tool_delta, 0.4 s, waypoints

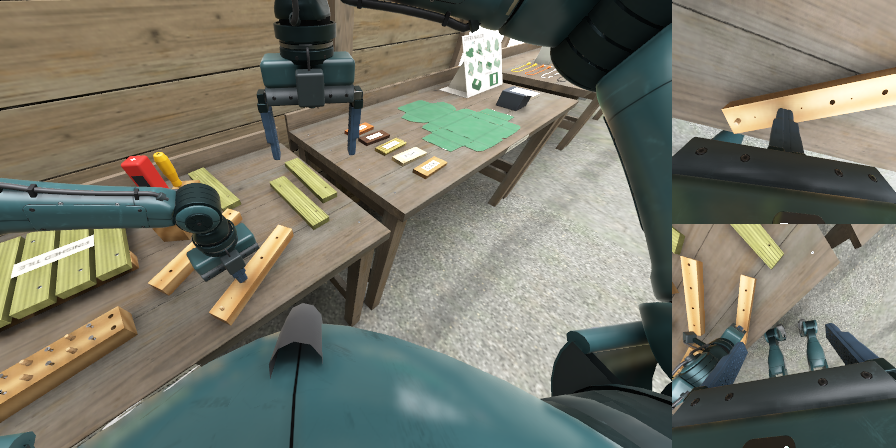R -35 181 335, 0 100 0, 99 0 12, 110. L -213 445 256, 0 100 1, 73 0 68, 0. Base. Camera 499, 0 73 68, 100 0 0

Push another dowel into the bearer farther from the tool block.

R502500501500500500500 L501499508500499500501 B500500500
